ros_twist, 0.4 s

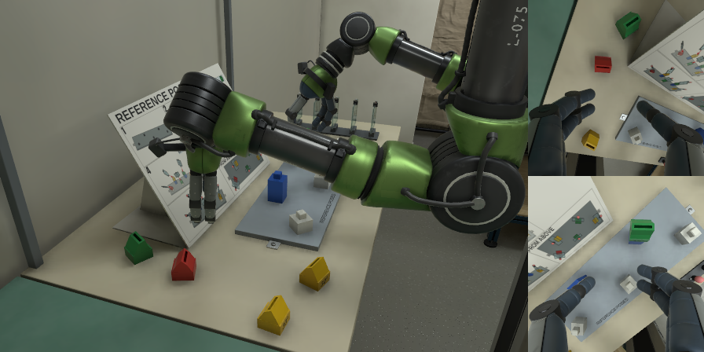R 431 -180 159, 26 -10 -96, -50 -86 -4, 58, tips 0 -38 145, 12 37 147, -12 37 147. L 467 201 151, 15 -14 -98, 45 -87 20, 58, tips 0 38 145, 12 -37 146, -12 -37 147. Base. Camera 81 751 550, 39 -79 -47, -90 -44 0

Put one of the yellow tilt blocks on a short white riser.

right_twist: {linear: {x: -0.112, y: 0.249, z: -0.035}, angular: {x: 0.14, y: 0.33, z: 0.27}}
right_gripper: {position: 0.058}
right_thumb: {thumb_x: 0.000, thumb_y: 0.000, thumb_z: 0.000}
right_index: {index_x: 0.000, index_y: 0.000, index_z: 0.000}
right_middle: {middle_x: 0.000, middle_y: 0.000, middle_z: 0.000}
left_twist: {linear: {x: 0.000, y: 0.000, z: 0.000}, angular: {x: 0.00, y: 0.00, z: 0.00}}
left_gripper: {position: 0.059}
left_thumb: {thumb_x: 0.000, thumb_y: 0.000, thumb_z: 0.000}
left_index: {index_x: 0.000, index_y: 0.000, index_z: 0.000}
left_middle: {middle_x: 0.000, middle_y: 0.000, middle_z: 0.000}
cmd_vel: {linear: {x: 0.000, y: 0.000}, angular: {z: 0.000}}
